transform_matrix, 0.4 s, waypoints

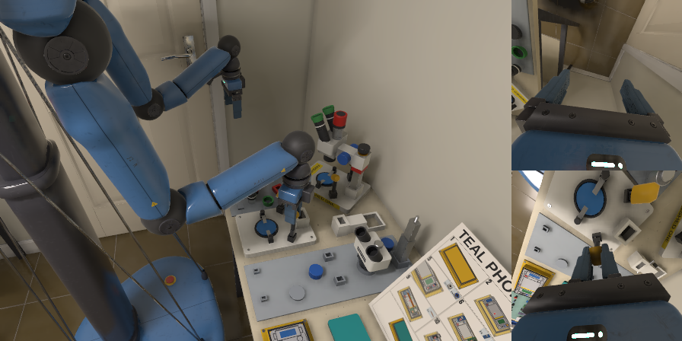R 457 -186 120, 0 0 -100, 76 65 0, 20. L 457 335 162, 0 0 -100, 0 100 0, 94. Base. Camera 160 -731 801, 26 72 -65, 94 -35 -1
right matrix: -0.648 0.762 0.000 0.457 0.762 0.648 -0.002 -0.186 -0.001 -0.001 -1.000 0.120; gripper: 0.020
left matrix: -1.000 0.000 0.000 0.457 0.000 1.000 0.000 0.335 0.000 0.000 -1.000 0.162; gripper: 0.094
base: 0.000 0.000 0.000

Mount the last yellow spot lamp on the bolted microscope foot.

right matrix: -0.648 0.762 0.001 0.457 0.762 0.648 -0.002 -0.186 -0.002 -0.001 -1.000 0.111; gripper: 0.000
